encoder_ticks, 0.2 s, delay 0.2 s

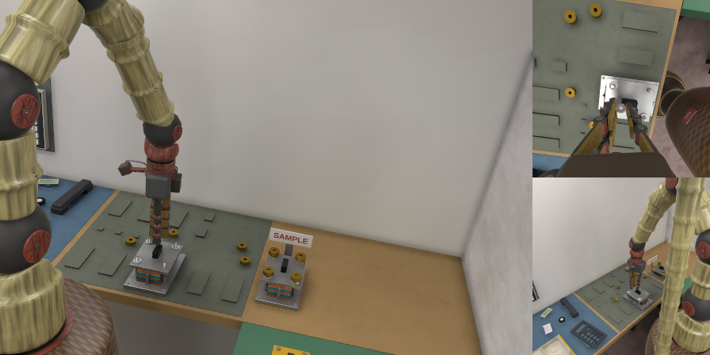R joints -6 1 35 113 1 31 63, 451 46 103, 0 1 -100, -85 -52 -1, 18. Torso joints 206. Base. Camera -430 -691 883, 78 41 -47, 52 -85 12
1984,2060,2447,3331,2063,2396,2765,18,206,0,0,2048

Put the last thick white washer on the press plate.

2059,2015,2461,3390,2050,2373,2768,15,206,0,0,2048
